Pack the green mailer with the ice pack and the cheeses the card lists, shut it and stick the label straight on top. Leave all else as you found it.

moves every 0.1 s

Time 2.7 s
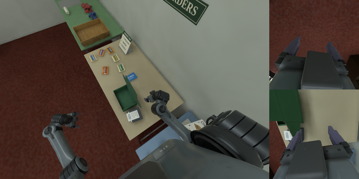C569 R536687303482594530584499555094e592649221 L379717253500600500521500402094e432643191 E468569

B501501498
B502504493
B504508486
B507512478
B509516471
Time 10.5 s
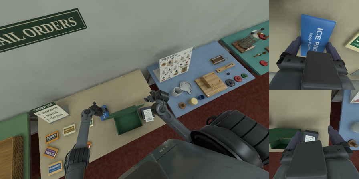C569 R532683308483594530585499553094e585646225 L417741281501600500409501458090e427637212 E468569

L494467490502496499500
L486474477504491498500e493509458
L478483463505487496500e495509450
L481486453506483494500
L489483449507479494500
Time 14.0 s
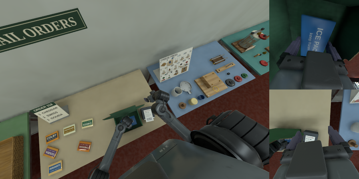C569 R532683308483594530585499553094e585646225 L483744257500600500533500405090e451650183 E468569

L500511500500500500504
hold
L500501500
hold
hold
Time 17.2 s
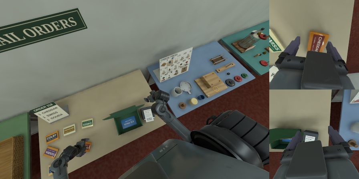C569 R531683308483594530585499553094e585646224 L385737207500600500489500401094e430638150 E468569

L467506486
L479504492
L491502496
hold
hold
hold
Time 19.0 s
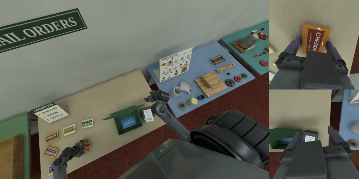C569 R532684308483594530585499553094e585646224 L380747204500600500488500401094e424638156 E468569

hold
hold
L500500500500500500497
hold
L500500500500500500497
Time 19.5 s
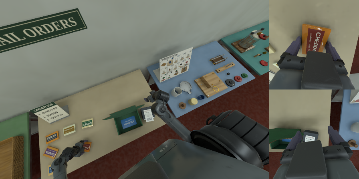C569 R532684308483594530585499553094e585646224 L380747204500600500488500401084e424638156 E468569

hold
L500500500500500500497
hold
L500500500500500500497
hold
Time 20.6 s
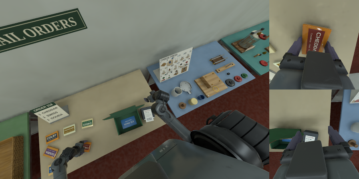C569 R532684308483594530585499553094e585646224 L380746205500600500488500401079e424637154 E468569

L499477500e503499491
L500472501
L501476501500500499500
L499484500
L499492500
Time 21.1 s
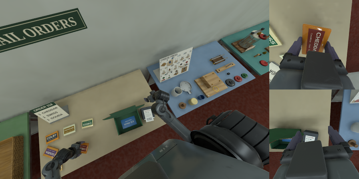C569 R531683308483594530585499553094e585646225 L379734205500600500488500401079e425636150 E468569

hold
hold
L500499500
hold
hold
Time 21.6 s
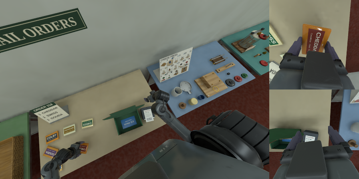C569 R532683308483594530585499553094e585646225 L380733205500600500488500401079e425636150 E468569

B505497494
B510495486
B510495485
hold
hold
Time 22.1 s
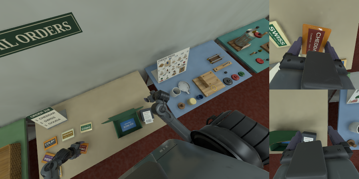C569 R536683304483594530584499554094e591646221 L385733200500600500489500401079e431636145 E468569

hold
hold
hold
hold
L508500502500499500500
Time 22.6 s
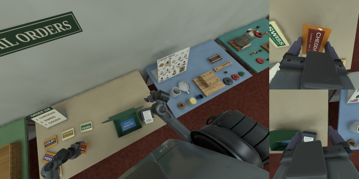C569 R533685307483594530584499554094e588648225 L383735201500600500489500401079e429638147 E468569

L518501505500498500500
L532501507500497499500
L542499510499495499500
L550496511499494499500e531509494
L554492512499494499500e535509494
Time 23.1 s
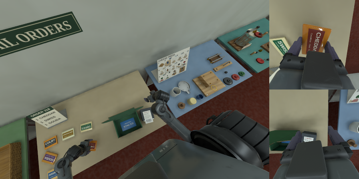C569 R533685307483594530584499554094e588648225 L405734207501600499498499400079e440641144 E468569

L555488512499493499500e535507494
L553484513500493499500e536506496
L552480513500493499500e539506499
L552479514499492500500e541506503
L551478516499492500500e542505506
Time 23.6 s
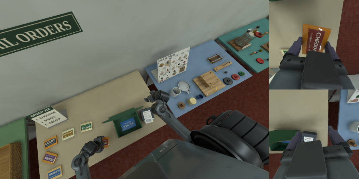C569 R533685307483594530584499554094e588648224 L435723214502600498513498401079e461644143 E468569

L550479518500493500500e539503507
L549481521500493500500e527501505
L549484524500492500500e512501504
L548489529500492500500e496504506
L547495531500493500500
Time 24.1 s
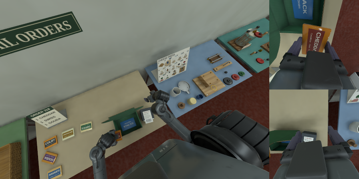C569 R533685307483594530584499554094e588648224 L462715228502600498527498404079e471645146 E468569

L546501534501494500500
L543507535501494501500
L537510532501495501500
L532512529501496500500
L523510521
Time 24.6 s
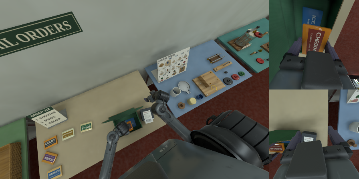C569 R533685307483594530584498554094e588648224 L483719245500600500537500407079e459650162 E468569

L514506514500499500500
L507503506500499500500
L502501502
hold
hold
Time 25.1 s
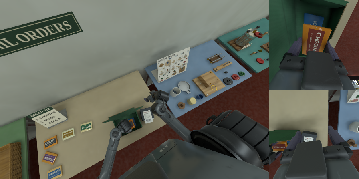C569 R533685307483594530584499554094e588648224 L486721248500600500538500407079e458651167 E468569

L499506501
L499514502
L498523503
L498530504
L498532504
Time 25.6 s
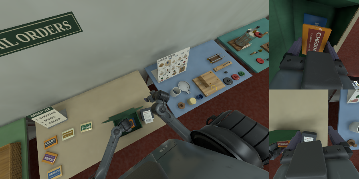C569 R533685307483594530584499554094e588648224 L485733249500600499538500407079e452651172 E468569

L498529504
L499523503
L499517502
L500513501
L500510500500500500514
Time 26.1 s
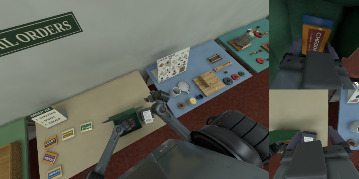C569 R533685307483594530584499554094e588648224 L485744250500600499538500407079e449651179 E468569

L500505500
hold
hold
hold
hold
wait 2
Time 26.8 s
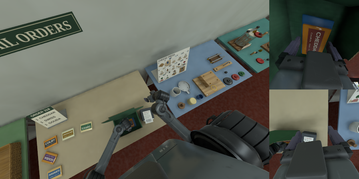C569 R533685307483594530584499554094e588648224 L484744250500600500538500407093e449651179 E468569

L500491499
L501480498
L503467496
L503457494
L499455493
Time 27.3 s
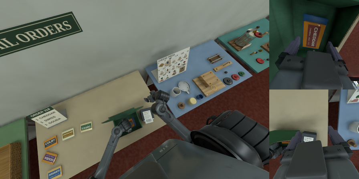C569 R533685307482594530584499554094e588648224 L485730249500600500538500407093e452651172 E468569

L494459491501501500500
L483471485502501500500
L471483480502501500500
L458490476503501501500
L450494476504501501500
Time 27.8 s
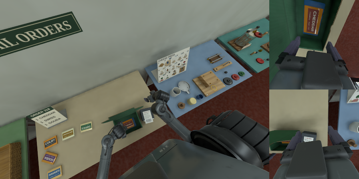C569 R533685307482594530584499554094e588648224 L473716240500600504536504407093e457648154 E468569

L445498478503502500500
L444502482502502500500
L444507486
L442511489501501501500
L442513494501502501500e479499505
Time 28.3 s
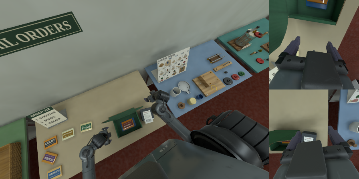C569 R533685307482594530584499554094e588648224 L441718230500600508533508406093e454645146 E468569

L442515498
L444517502500501500500
L443518505499501500500
L443519508498502500500
L446520511498502500500
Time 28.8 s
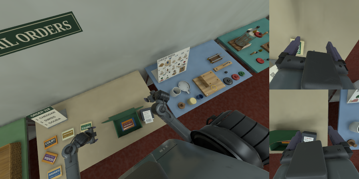C569 R533685307482594530584499554094e588648225 L409728231500600507530507405093e438644156 E468569

L447520515498501501500
L448519517497501501500
L453517518497501500500
L460515518497501500500
L472511514497501501500
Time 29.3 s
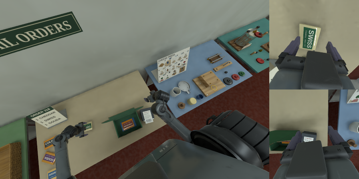C569 R533685307483594530584499554094e588648225 L382738241501600502528502404093e421640179 E468569

L482507509
L492504503499500500500
hold
hold
hold
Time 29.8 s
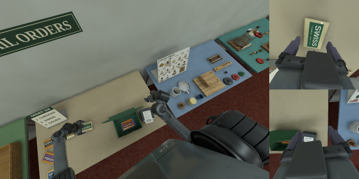C569 R533685307483594530584499554094e588648225 L377740243500600500527500404093e418638186 E468569

hold
hold
L503505502
L506510503
L506513503
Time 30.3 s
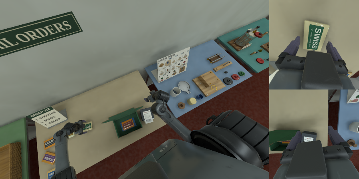C569 R533685307483594530584499554094e588648225 L379743244500600500527500404093e419638187 E468569

L503515501
L500513501
L500510501
L500506500
hold
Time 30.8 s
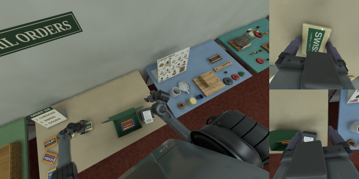C569 R533685307483594530584499554094e588648225 L379749244500600500527500404093e419637192 E468569

hold
L500500500500500500497
hold
hold
L500499500500500500497
hold
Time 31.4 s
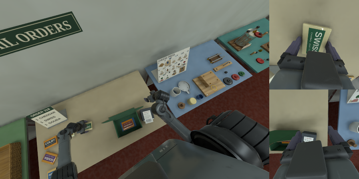C569 R533685307483594530584499554094e588648225 L379748244500600500527500404087e419637191 E468569

L500500499500500500497
hold
L500500500500500500497
hold
L500500501500500500497
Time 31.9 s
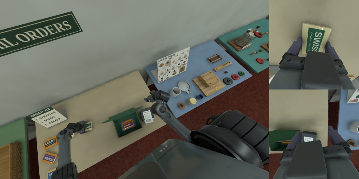C569 R533685307483594530584499554094e588648225 L379748244500600500527500404079e419637191 E468569

hold
L500500500500500500497
L500500500
hold
L500499500
L500491500
L500481500e503504483
L503471498
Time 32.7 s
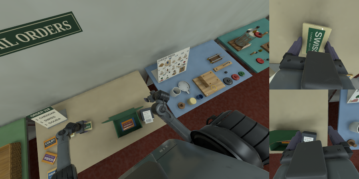C569 R533685307483594530584499554094e588648225 L379744244500600500527500404079e420638188 E468569

L511466494
L524470488501500501500
L538478482
L549484478501499500500
L553485480e534510463
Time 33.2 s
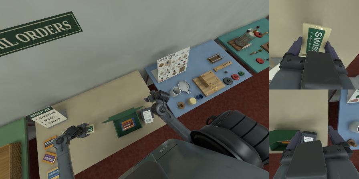C569 R533685307483594530584499554094e588648225 L395729237498600502528502404079e429643167 E468569

L555485483501499500500e537508468
L557485486501499500500e536506471
L557485490501499500500e534504476
L557485493501499500500e533503480
L557485497501499500500e532502484
